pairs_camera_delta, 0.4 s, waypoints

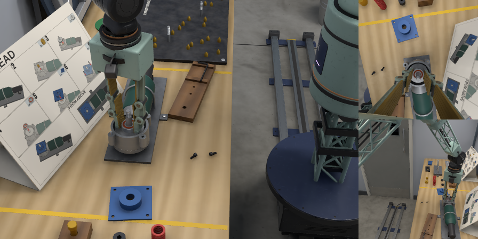R -126 1 1209, 0 74 67, -93 -25 27, 39. Camera 889, 0 -75 -66

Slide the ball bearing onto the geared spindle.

position x=-1 y=+0 z=+1 rotation rx=+0.2 ry=-0.1 rz=+0.1 grip=+15
